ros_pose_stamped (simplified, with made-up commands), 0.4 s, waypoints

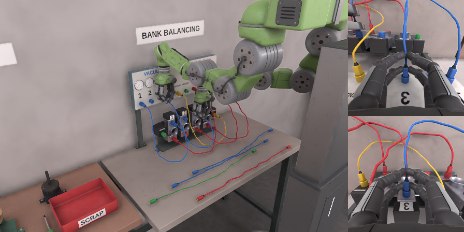R 548 -9 945, -1 0 -100, -3 100 0, 0, tips 19 -6 147, 18 6 146, -18 12 146, -18 -11 146. L 640 167 1059, -2 0 -100, -1 100 0, 0, tips 18 7 148, 18 -8 148, -18 -12 146, -18 11 146. Base. Camera -440 892 1590, 73 -52 -43, -59 -81 -3
right_pose: {position: {x: 0.5481, y: -0.0089, z: 0.9448}, orientation: {x: 0.013, y: -1.000, z: 0.002, w: 0.007}}
right_gripper: {position: 0.0000}
right_thumb: {thumb_x: 0.0186, thumb_y: -0.0060, thumb_z: 0.1468}
right_index: {index_x: 0.0184, index_y: 0.0057, index_z: 0.1462}
right_middle: {middle_x: -0.0184, middle_y: 0.0121, middle_z: 0.1461}
right_ring: {ring_x: -0.0184, ring_y: -0.0106, ring_z: 0.1457}
left_pose: {position: {x: 0.6402, y: 0.1675, z: 1.0593}, orientation: {x: 0.005, y: -1.000, z: -0.002, w: 0.009}}
left_gripper: {position: 0.0000}
left_thumb: {thumb_x: 0.0184, thumb_y: 0.0072, thumb_z: 0.1475}
left_index: {index_x: 0.0184, index_y: -0.0084, index_z: 0.1477}
left_middle: {middle_x: -0.0184, middle_y: -0.0116, middle_z: 0.1460}
left_ring: {ring_x: -0.0184, ring_y: 0.0111, ring_z: 0.1462}
base: {forward: 0.0000, left: 0.0000, turn_left: 0.000}

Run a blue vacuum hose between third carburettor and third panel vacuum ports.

right_pose: {position: {x: 0.5530, y: -0.0081, z: 0.9471}, orientation: {x: 0.010, y: -1.000, z: 0.000, w: 0.000}}
right_thumb: {thumb_x: 0.0186, thumb_y: 0.0190, thumb_z: 0.1318}
right_index: {index_x: 0.0184, index_y: -0.0283, index_z: 0.1233}
right_middle: {middle_x: -0.0184, middle_y: -0.0229, middle_z: 0.1251}
right_ring: {ring_x: -0.0184, ring_y: 0.0224, ring_z: 0.1257}
left_pose: {position: {x: 0.6449, y: 0.1670, z: 1.0602}, orientation: {x: 0.007, y: -1.000, z: -0.001, w: 0.002}}
left_thumb: {thumb_x: 0.0184, thumb_y: -0.0198, thumb_z: 0.1305}
left_index: {index_x: 0.0184, index_y: 0.0286, index_z: 0.1217}
left_middle: {middle_x: -0.0184, middle_y: 0.0223, middle_z: 0.1250}
left_ring: {ring_x: -0.0184, ring_y: -0.0240, ring_z: 0.1242}
base: {forward: 0.0001, left: 0.0000, turn_left: 0.000}
